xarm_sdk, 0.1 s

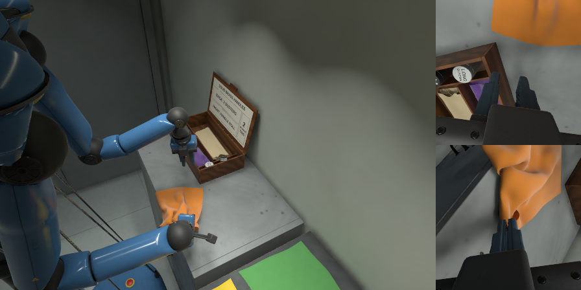R 363 -120 48, 35 53 -77, 43 64 63, 2. L 469 110 118, 10 -1 -99, -88 47 -9, 26. Base. Camera 178 -635 880, 38 66 -65, 87 -50 0
right.set_servo_cartesian([362.6, -119.7, 47.6, 140.6, -0.4, 146.2])
right.set_gripper_position(17)
left.set_servo_cartesian([469.3, 109.6, 117.5, -174.7, 2.4, -118.2])
left.set_gripper_position(238)
base.move(0.0, 0.0, 0.0)

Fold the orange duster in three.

right.set_servo_cartesian([367.6, -135.0, 47.1, 142.2, -0.3, 144.1])
right.set_gripper_position(0)
left.set_servo_cartesian([478.3, 79.2, 113.4, -175.2, 2.1, -120.2])
